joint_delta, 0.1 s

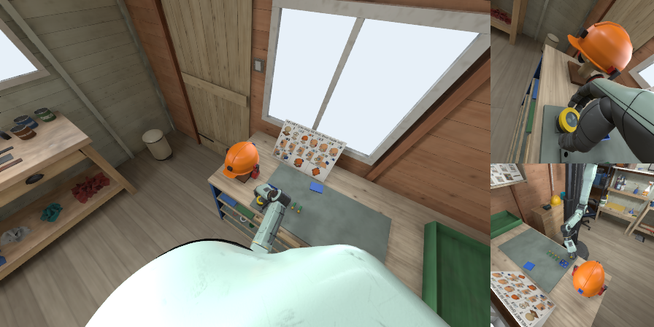R joints 63 6 85 31 -69 -58, 394 -383 60, 0 -1 -100, 98 -20 1, 60, tips 20 16 149, 31 96 150, 8 96 150, -13 48 80. Torso joints 787. Base. Head -36 52. Camera 91 -44 981, 50 -36 -78, -59 -81 0

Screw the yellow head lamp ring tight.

R517556427551406332501t500500500i500500500m500500500r500500500 B500500500 E501500
